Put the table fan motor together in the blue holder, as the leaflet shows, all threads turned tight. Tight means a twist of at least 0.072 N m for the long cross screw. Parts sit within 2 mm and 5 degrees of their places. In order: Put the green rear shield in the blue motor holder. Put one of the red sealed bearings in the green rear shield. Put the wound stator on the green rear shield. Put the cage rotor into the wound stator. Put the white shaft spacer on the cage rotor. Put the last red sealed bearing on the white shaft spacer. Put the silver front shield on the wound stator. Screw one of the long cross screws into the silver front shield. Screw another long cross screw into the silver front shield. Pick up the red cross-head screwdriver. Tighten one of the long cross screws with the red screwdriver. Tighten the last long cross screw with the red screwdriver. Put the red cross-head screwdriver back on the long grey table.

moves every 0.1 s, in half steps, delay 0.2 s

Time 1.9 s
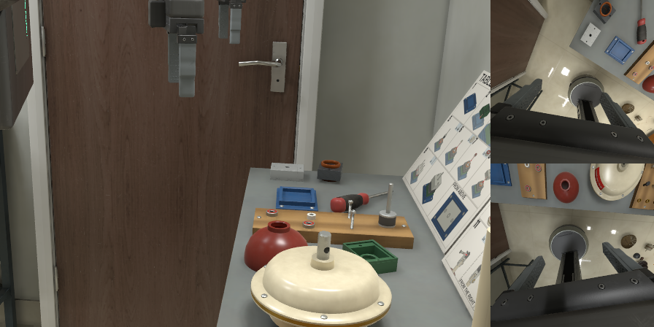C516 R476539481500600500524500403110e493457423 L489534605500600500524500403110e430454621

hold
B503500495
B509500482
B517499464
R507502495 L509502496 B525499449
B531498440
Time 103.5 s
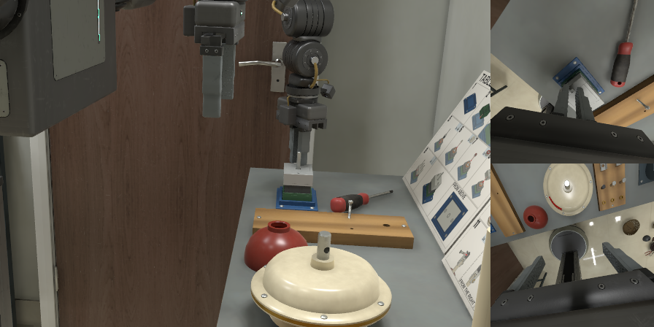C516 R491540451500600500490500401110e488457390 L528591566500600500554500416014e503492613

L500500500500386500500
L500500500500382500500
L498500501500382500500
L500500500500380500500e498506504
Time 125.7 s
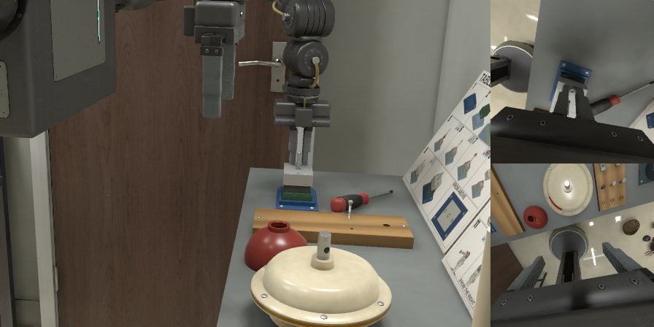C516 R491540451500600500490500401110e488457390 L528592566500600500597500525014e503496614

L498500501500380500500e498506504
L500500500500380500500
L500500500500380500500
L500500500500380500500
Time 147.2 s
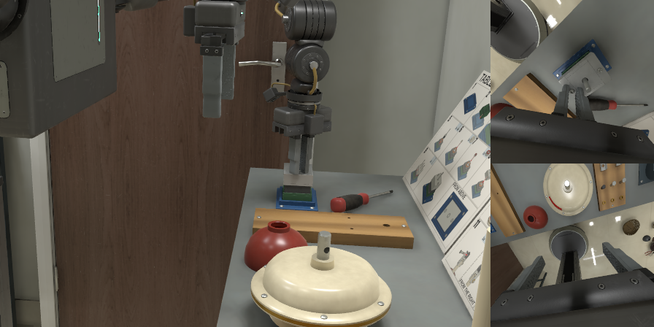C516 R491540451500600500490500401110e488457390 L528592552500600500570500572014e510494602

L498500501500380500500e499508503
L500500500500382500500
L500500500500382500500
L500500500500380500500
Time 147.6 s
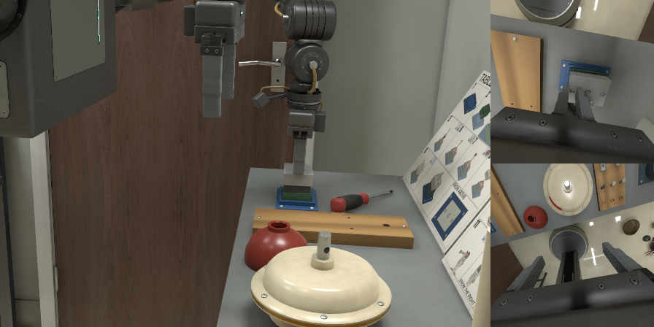C516 R491539451500600500490500401110e488457390 L528591552500600500493500600014e510496603

L500500500502382499500e499506503
L499500498502380499500
L499500498500382500500
L500498500500380500500
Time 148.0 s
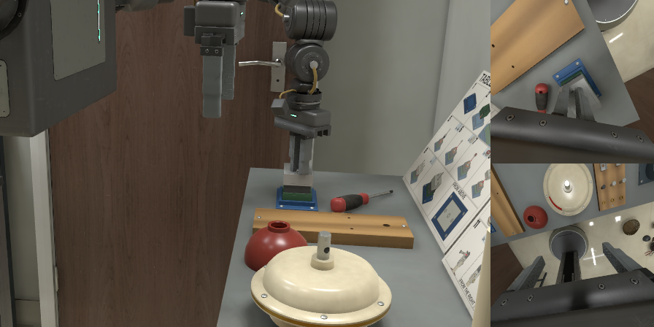C516 R491540451500600500490500401110e488457390 L528592552500600500421500562014e510498604

L500500500500380500500e500494500
L500500500500380500500e503482491
L500498500500382500500
L500498500500382500500
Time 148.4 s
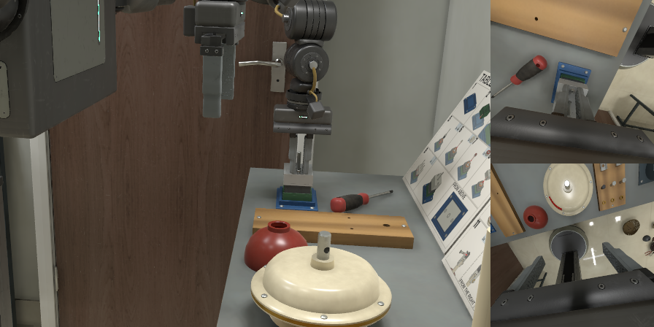C516 R491540451500600500490500401110e488457390 L528592552500600500401500483014e510498604

L500500500500380500500e498512504
L498500501500380500500
L500500500500380500500e500506500
L500500500500388500500
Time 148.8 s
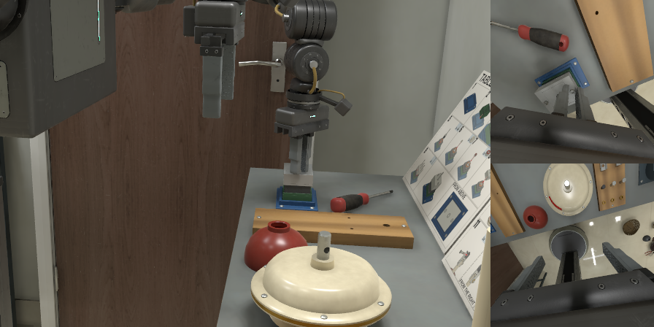C516 R491540451500600500490500401110e488457390 L528591552500600500446500416014e510499604

L500500500500428500500
L498500501500470500500
hold
hold
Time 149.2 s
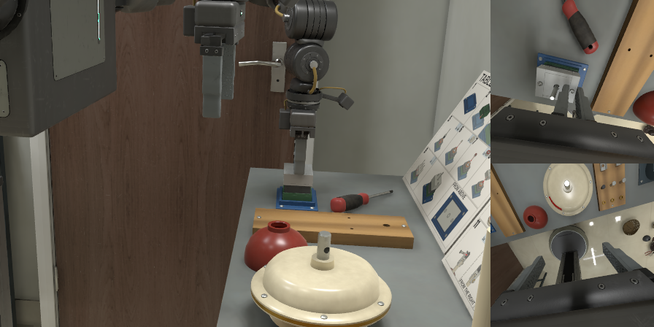C516 R491540450500600500490500401110e488457390 L528591552500600500497500400014e510500605

hold
L499500498500500500486
hold
hold
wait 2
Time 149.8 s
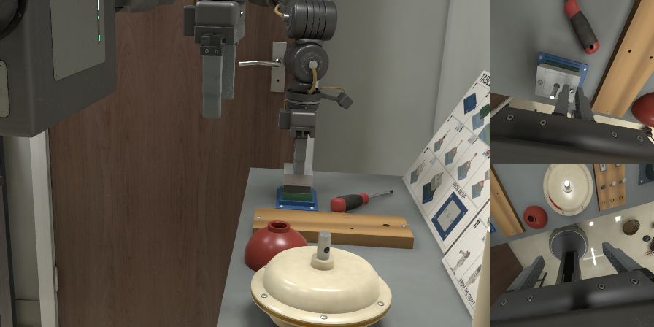C516 R491540450500600500490500401110e488457390 L527591552500600500497500400008e510500605

hold
L502500499500526500500
L502500499500570500500
L502500499500604500500e503488493
L502500499500618500500
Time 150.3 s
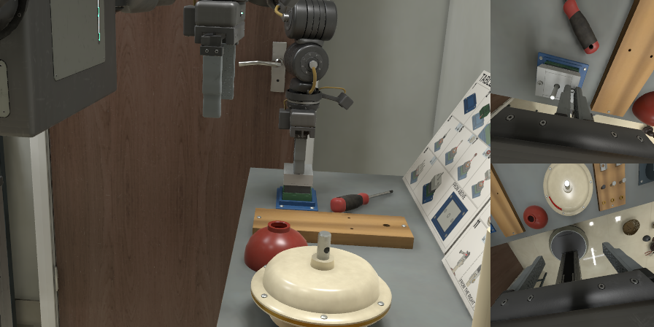C516 R491540451500600500490500401110e488457390 L527591552500600500485500401008e510500604

L500500500500618500500
L500500500500618500500
L500500500500618500500e501488494
L502500499500618500500
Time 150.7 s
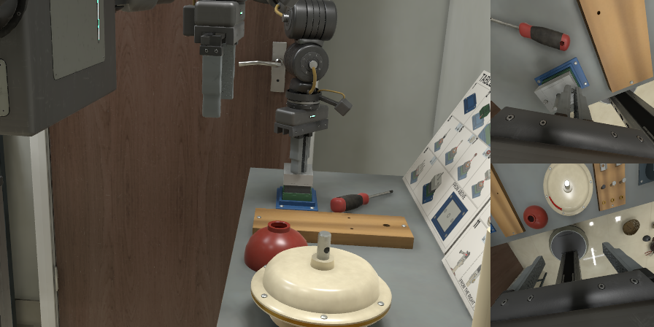C516 R491540450500600500490500401110e488457390 L527591552500600500418500443008e510498604

L502500499500620500500
L502500499500618500500e501488497
L500500500500620500500
L500500500500620500500
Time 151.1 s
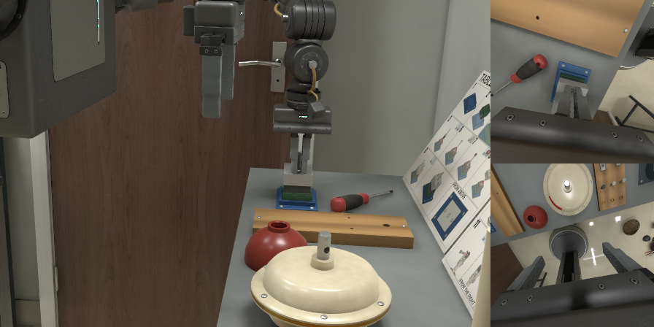C516 R491540451500600500490500401110e488457390 L527591552500600500402500522008e510496603

L500500500500620500500e501488497
L500500500500618500500
L500500500500618500500
L500500500500618500500e501488494
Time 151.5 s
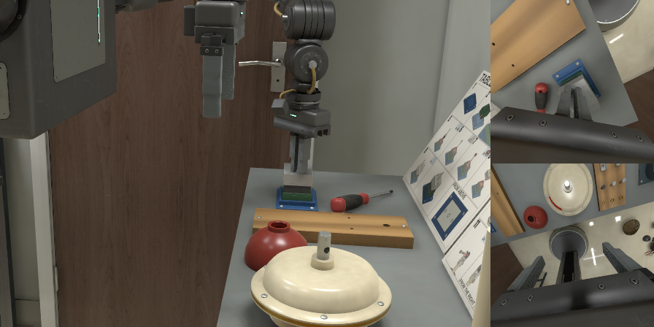C516 R491539451500600500490500401110e488457390 L527591552500600500451500587008e510494602

L500500500500618500500
L500500500501620502500
L500500500501620502500
L500500500500620500500e501486494
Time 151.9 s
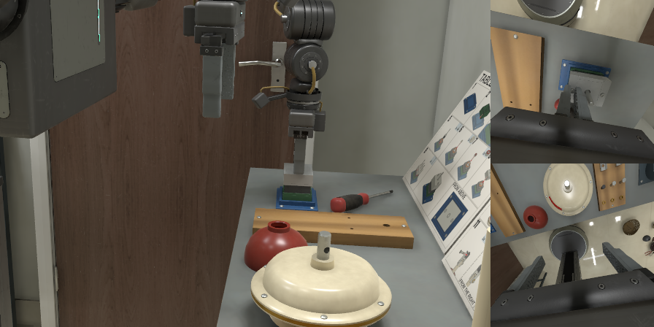C516 R491540450500600500490500401110e488457390 L527591552500600500531500595008e510492601

L500500500500620500500
L500500500500618500500
L500500500498618501500e500506500
L500500500498620501500
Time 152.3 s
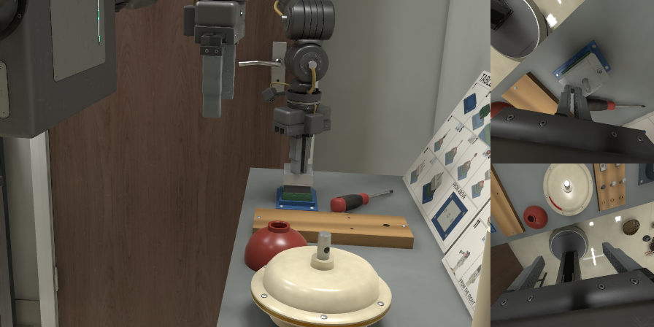C516 R491540450500600500490500401110e488457390 L527591552500600500592500540008e511489600

L500500500500620500500
L500500500500618500500
L500500500500618500500
L500500500500618500500
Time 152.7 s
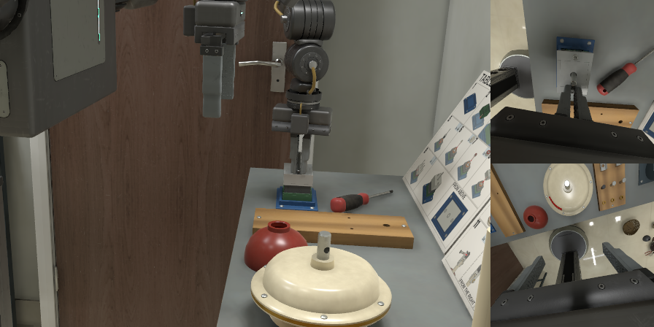C516 R491540451500600500490500401110e488457390 L527592552500600500591500459008e511489600

L500500500500594500510
L500500500500550500506
hold
hold
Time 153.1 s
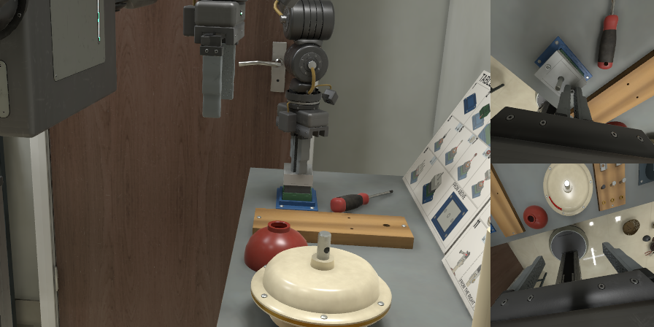C516 R491540451500600500490500401110e488457390 L527592552500600500542500409018e511488600

hold
hold
L500500500500474500500e501496497
L500500500500430500500
L500498500500398500500
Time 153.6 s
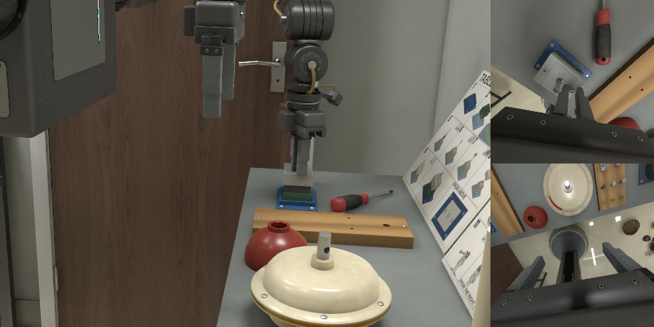C516 R491540451500600500490500401110e488457390 L527592552500600500545500411014e511488599

L500500500500384500500
L500500500500382500500
L500500500500380500500e499508503
L500500500500382500500
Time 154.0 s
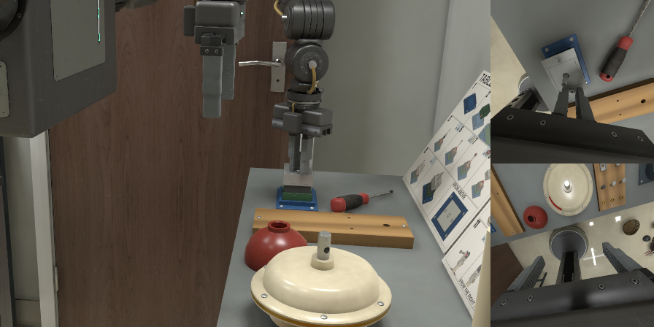C516 R491540450500600500490500401110e488457390 L528591552500600500590500457014e511491601

L499500498500380500500
L499500498500380500500
L500500500500380500500e499508503
L501500502502380499500
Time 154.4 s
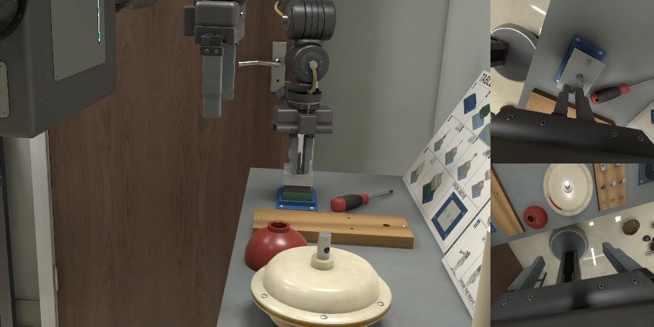C516 R491540450500600500490500401110e488457390 L527592552500600500592500538014e510493602

L500500500502380499500
L500500500500380500500
L500500500500380500500e499508503
L500500500500382500500
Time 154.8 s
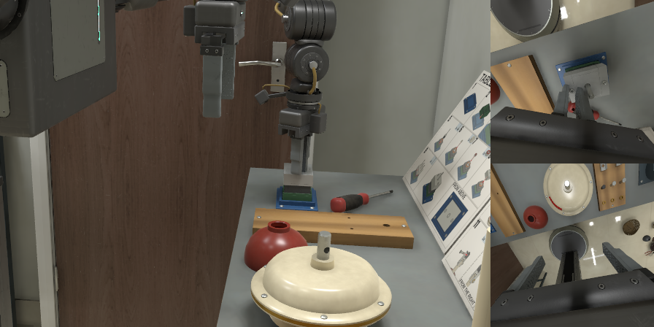C516 R491540450500600500490500401110e488457390 L528592551500600500533500594014e510495603

L499500498500382500500
L499500498500382500500
L500498500502380499500e500506500
L500500500502380499500
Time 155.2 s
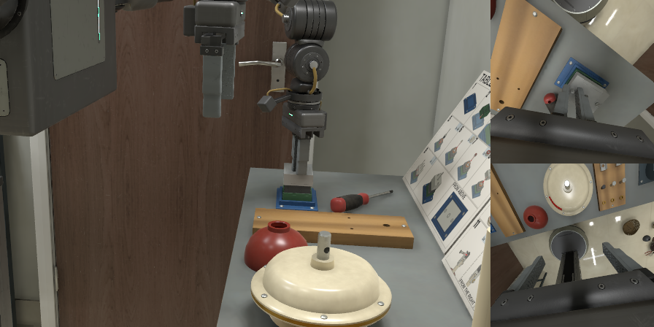C516 R491540451500600500490500401110e488457390 L528592551500600499453500588014e510497604

L498500501500380500500
L498500501500380500500e499508503
L500500500500380500500e500496500
L502500499500382500500e503486493
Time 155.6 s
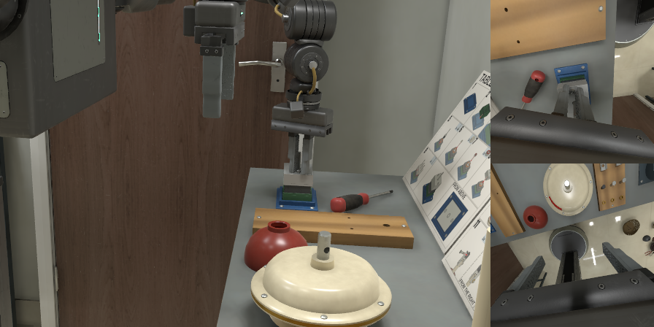C516 R491540450500600500490500401110e488457390 L527592552500600500403500524014e510499604

L500500500500380500500
L500498500500382500500
L498500501500382500500e498510504
L498500501500380500500
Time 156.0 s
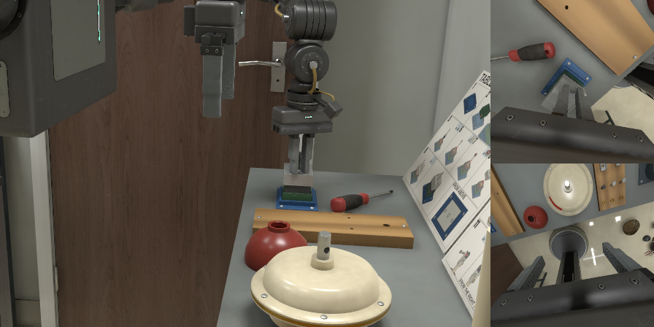C516 R491539450500600500490500401110e488457390 L528591552500600500417500444014e510498604

L500500500500382500500e500504500
L499500498500406500500
L500500500500450500500
L500500500
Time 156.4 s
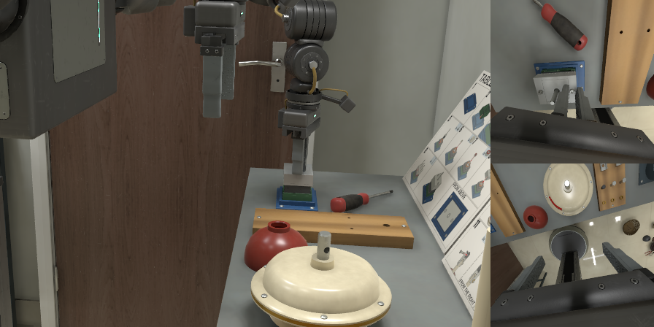C516 R491539451500600500490500401110e488457390 L528591552500600500484500401014e510499604

hold
hold
L499498498500500500486
hold
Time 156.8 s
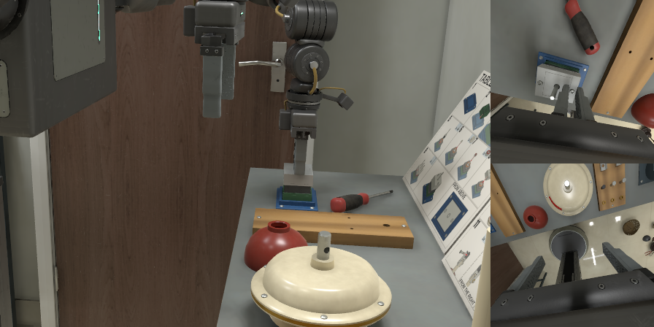C516 R491540451500600500490500401110e488457390 L528592552500600500498500400014e510500604

L500500500
hold
L500500500500526500500
L500500500500570500500
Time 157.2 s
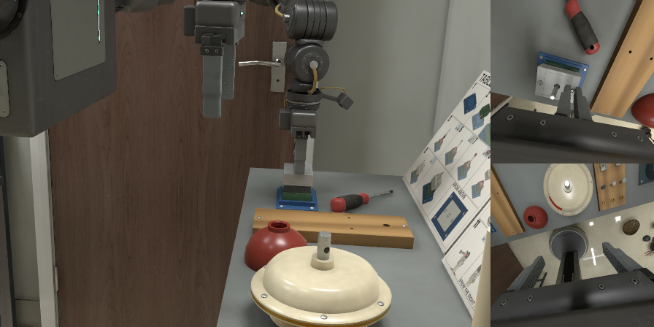C516 R491540451500600500490500401110e488457390 L528591552500600500498500400008e510500604

L500500500500604500500
L500500500500616500500e501488497
L500500500500618500500
L500500500500620500500
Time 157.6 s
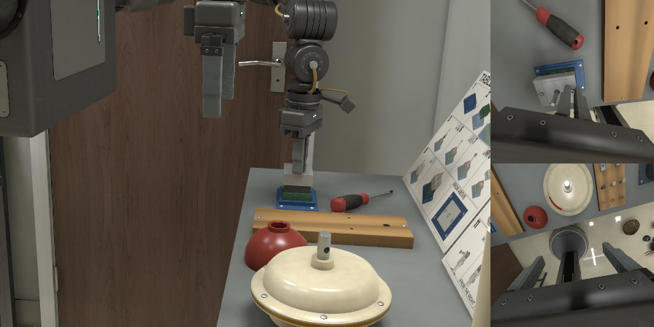C516 R491540451500600500490500401110e488457390 L528591552500600500433500426008e510499604

L500500500500620500500e503488493
L500500500500620500500
L500500500500618500500
L500500500500620500500e501490494
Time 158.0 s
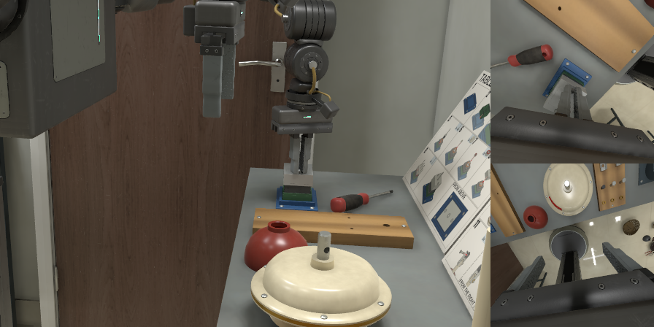C516 R491539451500600500490500401110e488456390 L527591552500600500400500490008e510496603

L500500500500618500500
L500500500500620500500
L500500500500620500500e501488494
L500500500500620500500
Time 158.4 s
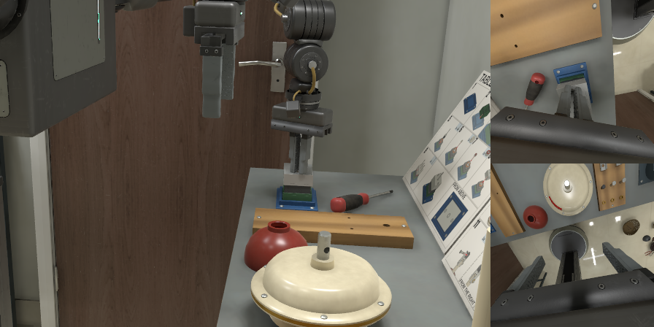C516 R491540450500600500490500401110e488457390 L527592552500600500426500567008e510495603

L502500499500620500500
L502500499500620500500e501486494
L502500499500620500500
L502500499500618500500
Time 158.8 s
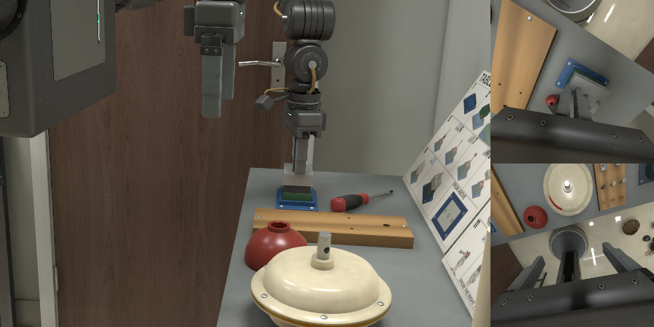C516 R491540451500600500490500401110e488457390 L527592552500600500511500599008e510492602

L502500499500618500500
L502500499500618500500e503488491
L502500499500618500500
L502500499500618500500e499504503
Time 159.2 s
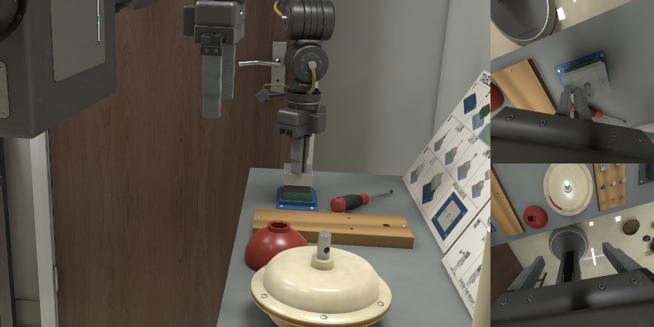C516 R491539451500600500490500401110e488457390 L527592552500600500575500567008e511490600

L502500499498618501500
L502500499498620501500
L500500500500620500500
L500500500500620500500
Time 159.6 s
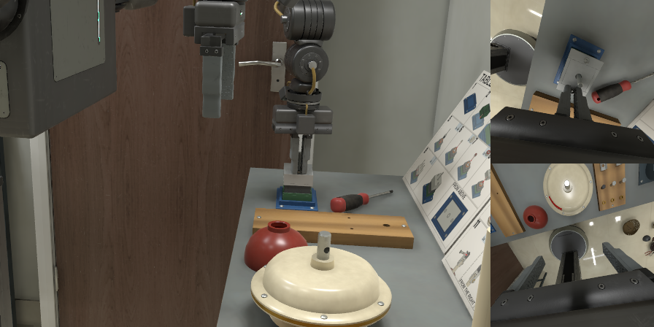C516 R491540451500600500490500401110e488457390 L527592552500600500599500490008e511490601

L499500498500620500500e502486492
L499500498500620500500
L499500498500594500510
L500500500500550500506
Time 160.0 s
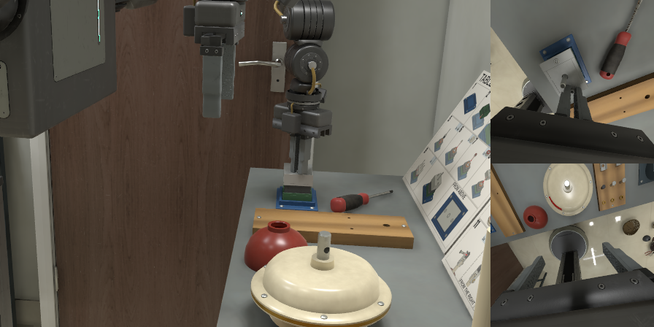C516 R491540451500600500490500401110e488457390 L528592552500600500551500414008e511488599

L500500500
hold
hold
hold
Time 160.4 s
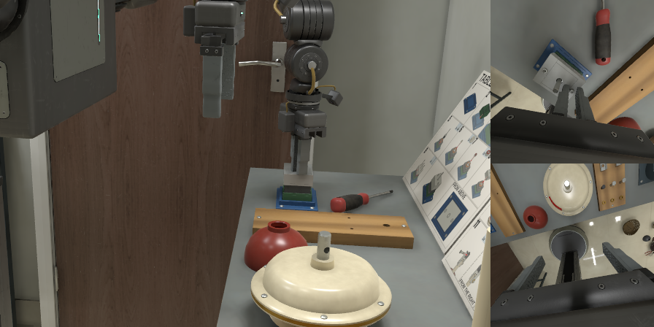C516 R491540450500600500490500401110e488457390 L528592552500600500540500408014e511488599

L500500500500476500500
L500500500500432500500
L500500500500396500500e501510502
L500500500500384500500
L500498500500380500500
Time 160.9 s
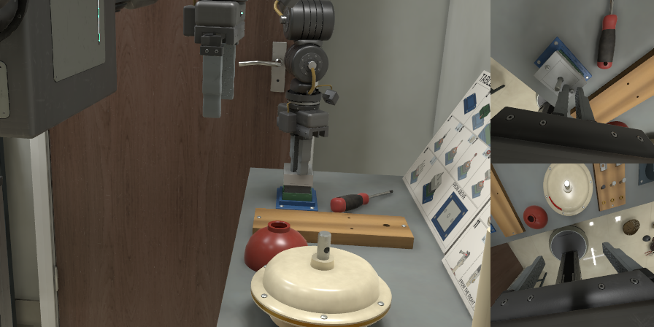C516 R491540450500600500490500401110e488457390 L528592552500600500565500424014e511489600

L498500501500378500500e497510507
L500500500500380500500
L499500498500382500500
L499498498500382500500
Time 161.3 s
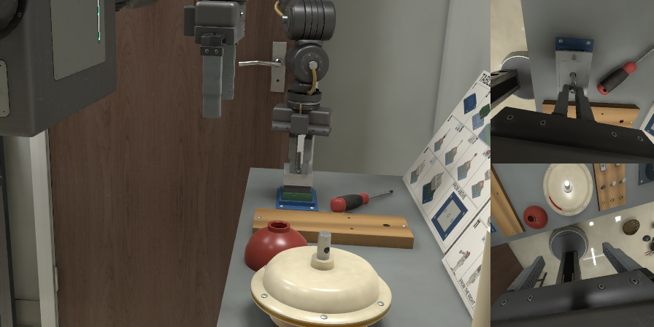C516 R491540451500600500490500401110e488457390 L528592552500600500600500498014e511491601

L500500500500382500500e499506503
L500500500500382500500
L500500500502380499500
L500500500502380499500
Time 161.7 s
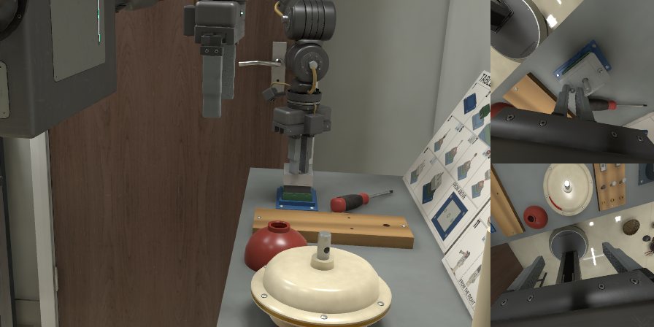C516 R491539451500600500490500401110e488457390 L527592552500600500569501572014e510493602

L500500500500382500500
L500500500500382500500e499504503
L500498500500382500500
L500498500502382499500
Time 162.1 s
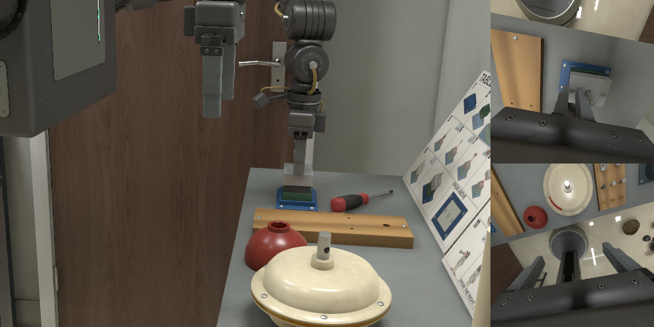C516 R491540450500600500490500401110e488457390 L528592552500600500492500600014e510496603

L500500500500380500500
L500500500500382500500
L500500500500380500500e500504500
L498500501500380500500
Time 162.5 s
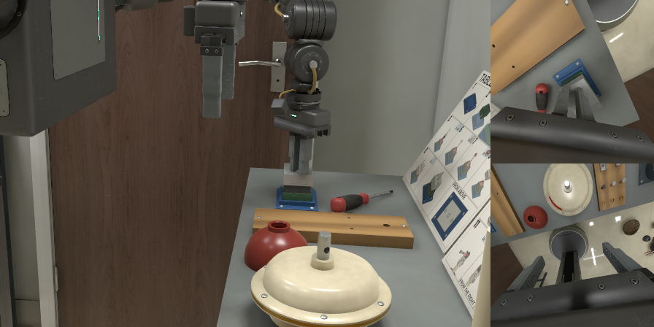C516 R491540450500600500490500401110e488457390 L528592552500600500421500561014e510498604

L497500499500382500500
L499500498500380500500e500496500
L500500500500380500500e501484494
L500498500500380500500
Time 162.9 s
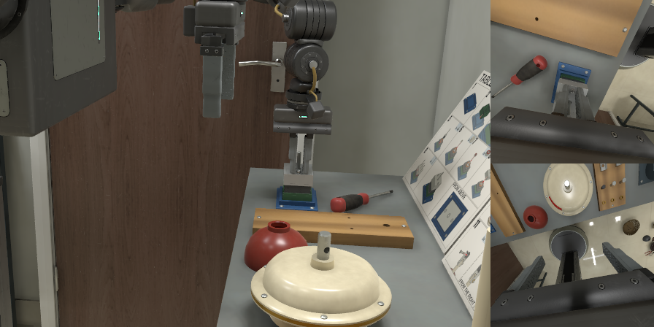C516 R491540450500600500490500401110e488457390 L527592552500600500404500472014e510498604

L500498500500380500500
L500500500500380500500
L500500500500382500500e499508503
L500500500500406500500
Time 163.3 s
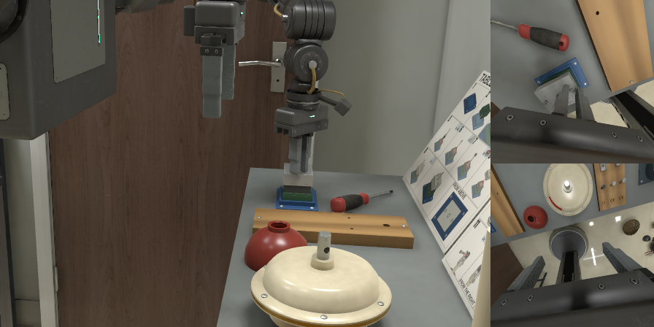C516 R491540450500600500490500401110e488457390 L527591552500600500447500415014e510499604

L500500500500450500500
hold
hold
hold
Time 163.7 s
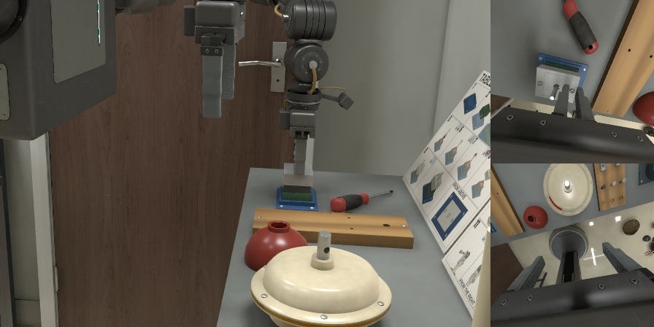C516 R491540450500600500490500401110e488457390 L528591552500600500498500400014e510500604

L500500500500500500486
hold
hold
hold
hold
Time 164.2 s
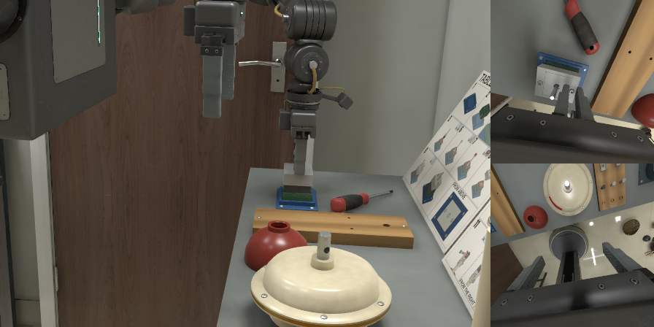C516 R491540451500600500490500401110e488457390 L528592552500600500498500400008e510500604

hold
L499500498500526500500
L499500498500570500500
L499500498500604500500e502488496
L499500498501616502500
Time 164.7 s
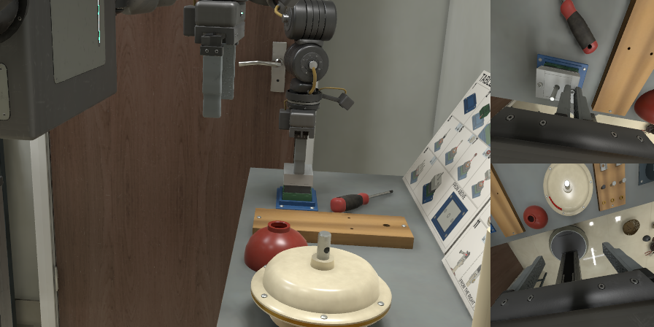C516 R491540451500600500490500401110e488457390 L528592552500600500477500403008e510499604

L500500500501620502500
L500500500500618500500
L500500500500618500500e501490497
L500500500500620500500
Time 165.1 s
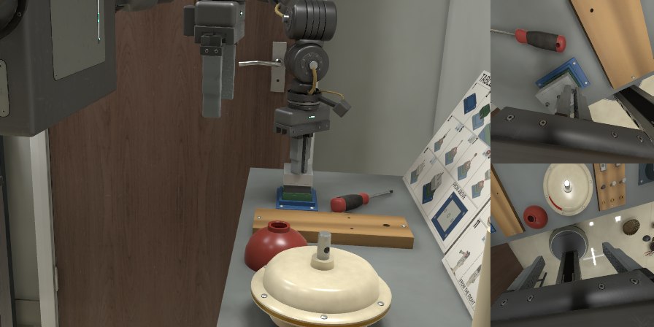C516 R491540450500600500490500401110e488457390 L528592552500600500408500460008e510498603

L500500500500620500500e501486497
L500500500500620500500
L500500500500620500500
L500500500500620500500e501486494
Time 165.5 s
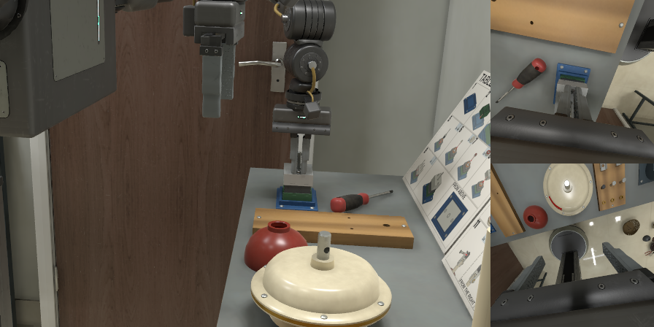C516 R491540450500600500490500401110e488457390 L527592552500600500405500532008e510495603

L500500500500618500500
L500500500500618500500
L502500499500620500500
L502500499500618500500e503488491
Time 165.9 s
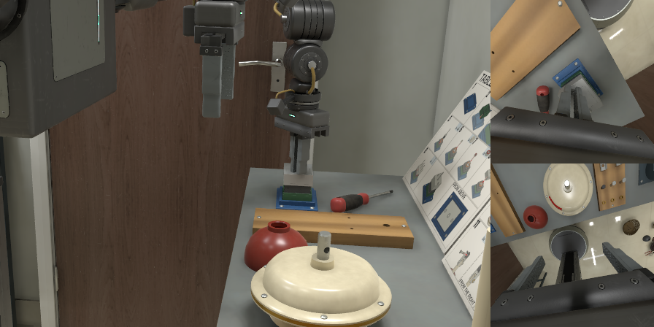C516 R491540450500600500490500401110e488457390 L527592552500600500460500592008e510493602

L502500499500618500500
L502500499500620500500
L502500499500618500500e502486492
L502500499500618500500
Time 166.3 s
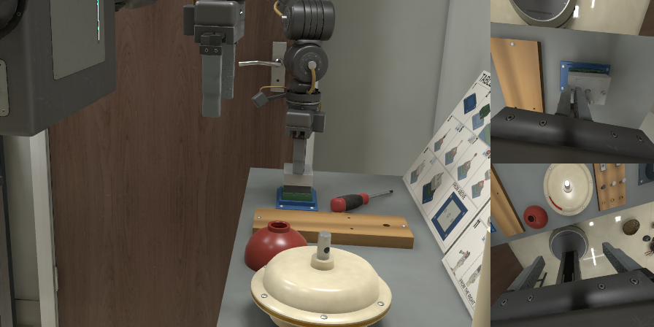C516 R491540451500600500490500401110e488457390 L527592552500600500541500591008e511491601

L502500499500618500500e500502500
L502500499500620500500
L502500499498618501500
L501500497498620501500
